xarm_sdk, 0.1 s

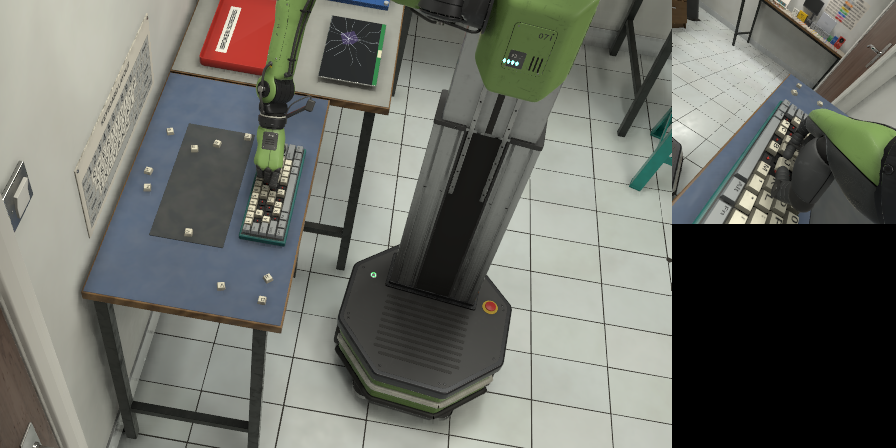R 151 -456 38, -3 3 -100, 99 15 -3, 5, tips 18 32 107, 18 59 108, 7 44 63, -10 42 56. Base. Camera 1375 -138 1517, -61 -8 -79, -26 96 10
arm.set_servo_cartesian([151.2, -456.3, 37.9, -178.4, -2.0, 98.6])
arm.set_gripper_position(42)
arm.move_thumb(17.9, 32.1, 106.9)
arm.move_index(18.1, 59.4, 108.2)
arm.move_middle(6.7, 44.4, 63.1)
arm.move_ring(-10.0, 42.3, 56.2)
base.move(0.0, 0.0, 0.0)

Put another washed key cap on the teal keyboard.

arm.set_servo_cartesian([148.6, -455.4, 36.2, -178.5, -1.8, 99.3])
arm.set_gripper_position(0)
arm.move_thumb(17.8, 36.9, 104.5)
arm.move_index(19.1, 53.4, 105.3)
arm.move_ring(-9.9, 42.4, 56.1)
